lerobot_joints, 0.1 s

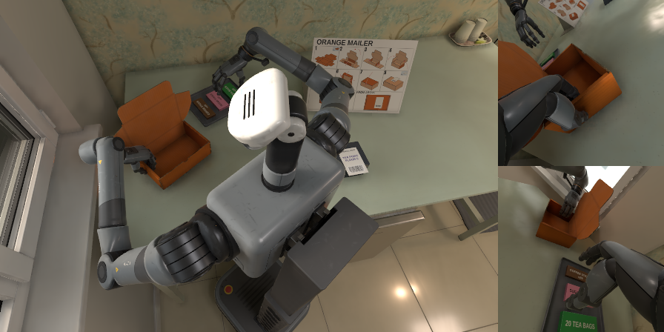R joints 30 65 -14 95 103 -78 -48, 575 -309 1141, 3 10 -99, 35 93 10, 84, tips 17 -1 124, 28 98 126, 6 101 125, -17 100 121. L joints 28 35 -21 103 75 -89 -50, 533 136 1042, 0 0 -100, 1 100 0, 3, tips 17 -38 122, 25 -58 124, 6 -58 124, -14 -57 119. Torso joints 811. Base. Camera -128 257 1938, 39 -38 -84, -68 -73 2
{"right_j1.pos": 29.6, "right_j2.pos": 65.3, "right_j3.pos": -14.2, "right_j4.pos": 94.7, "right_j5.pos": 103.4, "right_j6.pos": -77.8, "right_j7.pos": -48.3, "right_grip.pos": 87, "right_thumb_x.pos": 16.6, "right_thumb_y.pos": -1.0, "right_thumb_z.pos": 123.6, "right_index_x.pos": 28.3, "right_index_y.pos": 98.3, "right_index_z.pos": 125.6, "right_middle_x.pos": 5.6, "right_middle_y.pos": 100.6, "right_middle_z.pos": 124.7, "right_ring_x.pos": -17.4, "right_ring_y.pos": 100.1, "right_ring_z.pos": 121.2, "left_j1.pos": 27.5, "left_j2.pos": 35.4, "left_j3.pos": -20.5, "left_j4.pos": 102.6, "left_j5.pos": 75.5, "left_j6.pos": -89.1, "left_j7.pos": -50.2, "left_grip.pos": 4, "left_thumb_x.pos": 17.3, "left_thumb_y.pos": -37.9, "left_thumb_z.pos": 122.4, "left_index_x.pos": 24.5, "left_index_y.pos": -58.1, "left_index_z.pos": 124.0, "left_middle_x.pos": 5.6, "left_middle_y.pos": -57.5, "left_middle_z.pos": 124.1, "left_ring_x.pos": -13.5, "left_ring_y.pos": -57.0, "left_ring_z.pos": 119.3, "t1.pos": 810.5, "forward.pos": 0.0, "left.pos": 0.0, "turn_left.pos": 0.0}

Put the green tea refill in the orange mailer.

{"right_j1.pos": 39.2, "right_j2.pos": 60.3, "right_j3.pos": -19.5, "right_j4.pos": 78.5, "right_j5.pos": 101.6, "right_j6.pos": -85.8, "right_j7.pos": -60.7, "right_grip.pos": 74, "right_thumb_x.pos": 16.8, "right_thumb_y.pos": 4.9, "right_thumb_z.pos": 123.9, "right_index_x.pos": 27.3, "right_index_y.pos": 89.0, "right_index_z.pos": 124.3, "right_middle_x.pos": 5.6, "right_middle_y.pos": 89.2, "right_middle_z.pos": 124.7, "right_ring_x.pos": -16.4, "right_ring_y.pos": 89.2, "right_ring_z.pos": 121.2, "left_j1.pos": 27.4, "left_j2.pos": 35.5, "left_j3.pos": -20.4, "left_j4.pos": 102.8, "left_j5.pos": 75.5, "left_j6.pos": -89.1, "left_j7.pos": -50.2, "left_grip.pos": 0, "left_thumb_x.pos": 21.8, "left_thumb_y.pos": -63.9, "left_thumb_z.pos": 110.4, "left_index_x.pos": 22.6, "left_index_y.pos": -38.6, "left_index_z.pos": 115.1, "left_middle_x.pos": 5.6, "left_middle_y.pos": -49.7, "left_middle_z.pos": 120.8, "left_ring_x.pos": -13.7, "left_ring_y.pos": -55.6, "left_ring_z.pos": 118.9, "t1.pos": 810.5, "forward.pos": 0.3, "left.pos": 0.0, "turn_left.pos": 0.0}
